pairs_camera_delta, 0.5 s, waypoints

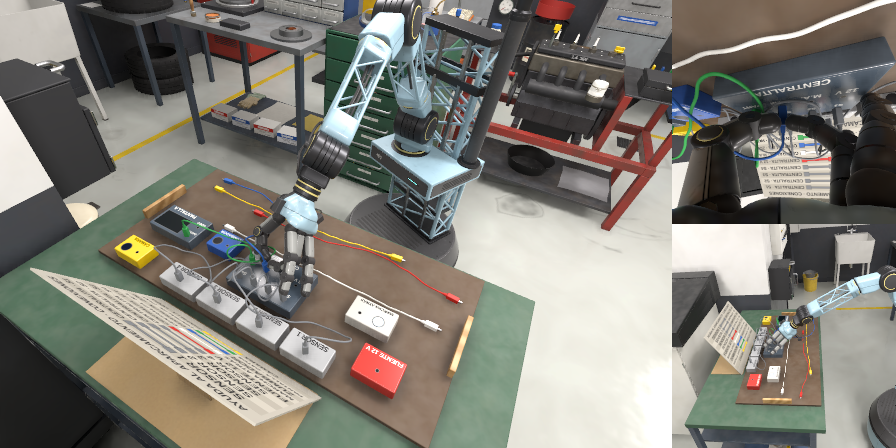R -155 91 829, -48 87 10, 69 44 -57, 4, tips 0 -16 158, 30 106 171, 0 12 161, -30 97 175. Base. Camera 704, 5 -73 -68

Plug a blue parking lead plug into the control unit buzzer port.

position x=+2 y=+2 z=+1 rotation rx=+0.7 ry=-0.1 rz=+0.3 grip=-4 thumb thumb_x=+0 thumb_y=+1 thumb_z=-2 index index_x=+0 index_y=+8 index_z=-5 middle middle_x=+0 middle_y=-3 middle_z=-5 ring ring_x=+0 ring_y=+15 ring_z=-8 | base forward=+0 left=+0 turn_left=+0.0
